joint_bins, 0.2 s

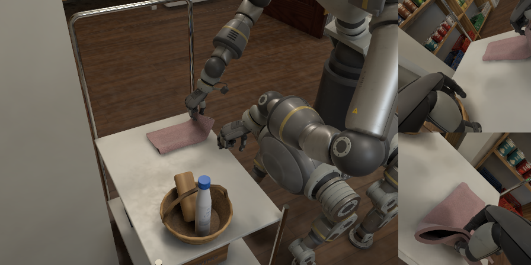R joints -2 44 -19 99 5 -30 43, 381 -323 501, -14 0 -99, 99 0 -14, 0, tips 13 31 103, 14 48 104, 6 37 53, -8 36 47, -18 35 43. L joints 66 29 -104 114 -6 -65 74, 420 -30 606, 0 0 -100, -82 57 0, 31, tips 13 -9 104, 13 -69 105, 5 -36 62, -9 -34 55, -18 -32 50. Torso joints 143. Camera 902 669 1366, -36 -68 -64, -89 46 2

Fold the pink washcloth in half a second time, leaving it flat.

143 140 119 136 150 109 122 0 128 128 128 128 128 128 128 128 128 128 128 128 128 128 128 128 128 128 128 128 128 128 97 128 128 128 128 128 128 128 128 128 128 128 128 128 128 128 128
